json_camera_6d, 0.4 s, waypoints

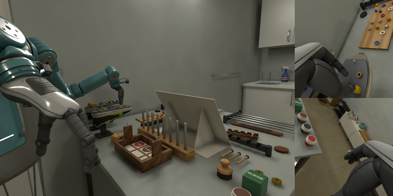R -141 97 287, 4 98 19, 93 3 -37, 96, tips 15 -12 123, 21 106 124, 4 106 125. L -169 29 1087, 6 98 18, -4 18 -98, 8, tips 16 -31 124, 15 -64 125, 7 -44 74. Base. Camera 416, -4 -98 -18
{"right": {"position": [-0.141, 0.097, 0.287], "rotation": [0.367, -0.189, 0.911, 0.929, 0.028, -0.369], "gripper": 0.096, "thumb": [0.015, -0.012, 0.123], "index": [0.021, 0.106, 0.124], "middle": [0.004, 0.106, 0.125]}, "left": {"position": [-0.169, 0.029, 1.087], "rotation": [0.997, -0.052, -0.050, -0.040, 0.182, -0.983], "gripper": 0.008, "thumb": [0.016, -0.031, 0.124], "index": [0.015, -0.064, 0.125], "middle": [0.007, -0.044, 0.074]}, "base": [0.000, 0.000, 0.000]}

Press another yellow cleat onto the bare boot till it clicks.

{"right": {"position": [-0.140, 0.097, 0.289], "rotation": [0.367, -0.186, 0.911, 0.929, 0.028, -0.369], "gripper": 0.096, "thumb": [0.015, -0.012, 0.123], "index": [0.021, 0.106, 0.124], "middle": [0.004, 0.106, 0.125]}, "left": {"position": [-0.168, 0.015, 1.087], "rotation": [0.998, -0.036, -0.060, -0.053, 0.183, -0.982], "gripper": 0.016, "thumb": [0.014, -0.025, 0.126], "index": [0.015, -0.066, 0.125], "middle": [0.007, -0.044, 0.074]}, "base": [0.000, 0.000, 0.000]}
